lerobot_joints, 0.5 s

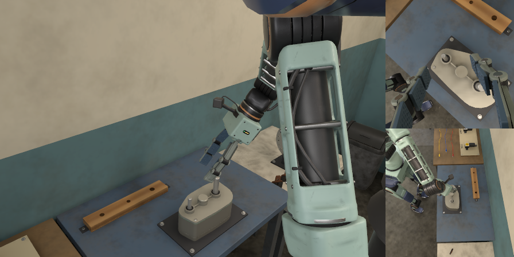R joints 8 26 -26 104 45 67 54, 496 -93 220, 17 47 -87, 94 -34 1, 70. Torso joints 413. Camera -118 293 717, 78 -42 -47, -45 -89 4
{"j1.pos": 7.6, "j2.pos": 26.1, "j3.pos": -25.9, "j4.pos": 104.2, "j5.pos": 44.8, "j6.pos": 66.9, "j7.pos": 54.0, "grip.pos": 50, "t1.pos": 412.9}

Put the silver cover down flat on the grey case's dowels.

{"j1.pos": 7.6, "j2.pos": 25.2, "j3.pos": -26.0, "j4.pos": 104.6, "j5.pos": 44.3, "j6.pos": 67.6, "j7.pos": 54.3, "grip.pos": 50, "t1.pos": 413.0}
